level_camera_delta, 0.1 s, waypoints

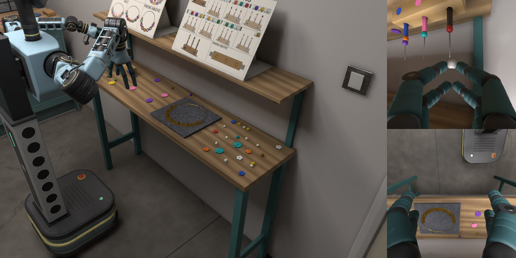R -293 635 1239, 0 100 0, -68 0 74, 112, tips 19 -66 131, 19 66 131, -19 66 131, -19 -66 131. L -502 712 1930, 84 47 28, -32 0 95, 11, tips 18 14 131, 19 -13 131, -19 -8 129, -19 9 129. Base. Camera 1706, 0 58 81, 100 -1 0

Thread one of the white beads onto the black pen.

R500500500500500499500m500500500r500500500 L534500532500501500489t500497499i500506498m500501499r500499499 B500501500
